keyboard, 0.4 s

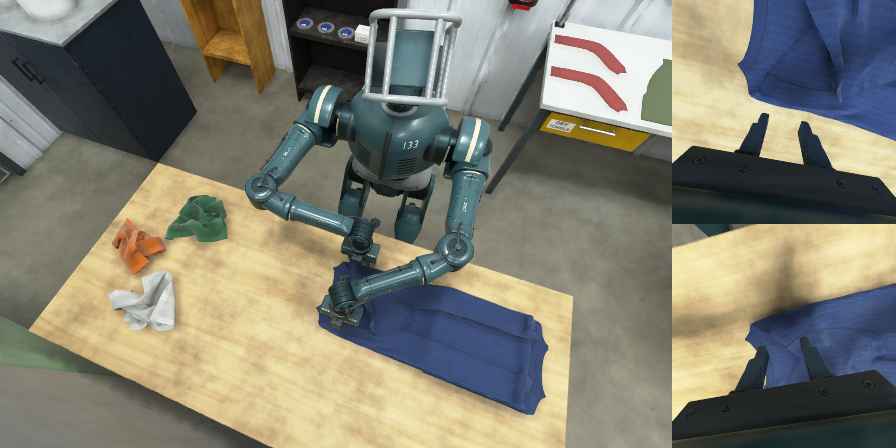R 50 1022 401, 1 100 -1, 94 -1 -35, 45. L -14 1017 205, -4 99 -10, 94 0 -35, 42. Base. Camera 1936, -2 88 47, 100 3 0

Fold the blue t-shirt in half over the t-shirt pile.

R> a25 f37 w10 x4 L> a28 f37 w12 k1
